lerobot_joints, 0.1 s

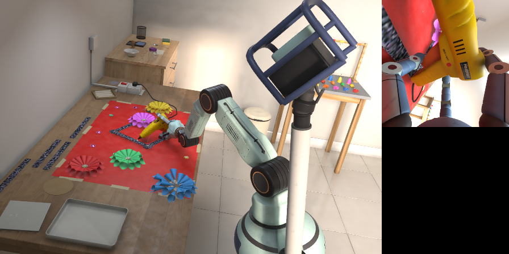R joints 50 52 95 7 -53 21, 428 -618 828, 54 -82 -17, -14 -29 95, 77, tips 0 -53 146, 62 35 147, -12 9 145. Torso joints 158. Base. Camera 218 1137 1722, 4 -89 -45, -99 -11 13
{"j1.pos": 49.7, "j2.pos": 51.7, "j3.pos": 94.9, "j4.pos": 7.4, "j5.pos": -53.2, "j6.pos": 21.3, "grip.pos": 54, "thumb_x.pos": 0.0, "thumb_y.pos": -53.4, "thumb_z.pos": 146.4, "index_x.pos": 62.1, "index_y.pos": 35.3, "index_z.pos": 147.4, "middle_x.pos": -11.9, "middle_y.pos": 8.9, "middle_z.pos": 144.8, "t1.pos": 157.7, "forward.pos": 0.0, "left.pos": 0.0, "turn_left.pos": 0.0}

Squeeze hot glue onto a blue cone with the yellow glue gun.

{"j1.pos": 49.7, "j2.pos": 51.6, "j3.pos": 94.9, "j4.pos": 7.3, "j5.pos": -53.1, "j6.pos": 21.3, "grip.pos": 53, "thumb_x.pos": 0.0, "thumb_y.pos": -61.4, "thumb_z.pos": 145.4, "index_x.pos": 65.1, "index_y.pos": 37.3, "index_z.pos": 146.4, "middle_x.pos": -13.9, "middle_y.pos": 9.9, "middle_z.pos": 143.7, "t1.pos": 157.7, "forward.pos": 0.0, "left.pos": 0.0, "turn_left.pos": 0.0}
